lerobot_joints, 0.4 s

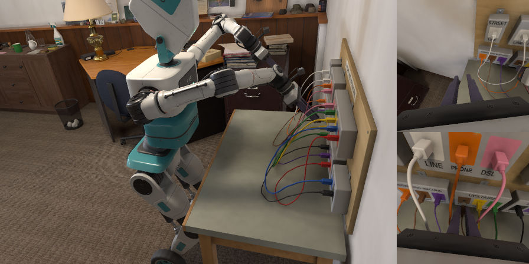R joints 107 -9 -113 64 -107 63 -98, 651 85 132, 67 0 -74, 0 -100 0, 14. L joints 138 60 -116 127 -104 88 -92, 486 315 251, 61 28 -74, 42 -91 0, 25. Torso joints 288. Base. Camera 582 -1065 769, -32 79 -52, 95 30 -11
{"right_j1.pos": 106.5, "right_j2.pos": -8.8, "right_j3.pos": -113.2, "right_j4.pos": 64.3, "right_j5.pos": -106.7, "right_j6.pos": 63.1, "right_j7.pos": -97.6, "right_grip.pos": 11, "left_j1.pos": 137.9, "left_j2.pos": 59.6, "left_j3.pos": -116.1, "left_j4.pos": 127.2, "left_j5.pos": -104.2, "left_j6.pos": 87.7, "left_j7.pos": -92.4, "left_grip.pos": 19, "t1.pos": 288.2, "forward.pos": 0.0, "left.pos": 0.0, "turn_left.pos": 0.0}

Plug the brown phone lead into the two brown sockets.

{"right_j1.pos": 105.9, "right_j2.pos": -9.2, "right_j3.pos": -113.2, "right_j4.pos": 62.3, "right_j5.pos": -106.5, "right_j6.pos": 62.7, "right_j7.pos": -99.0, "right_grip.pos": 0, "left_j1.pos": 138.0, "left_j2.pos": 59.6, "left_j3.pos": -116.1, "left_j4.pos": 127.2, "left_j5.pos": -104.2, "left_j6.pos": 87.7, "left_j7.pos": -92.4, "left_grip.pos": 19, "t1.pos": 288.2, "forward.pos": 0.0, "left.pos": 0.0, "turn_left.pos": 0.0}
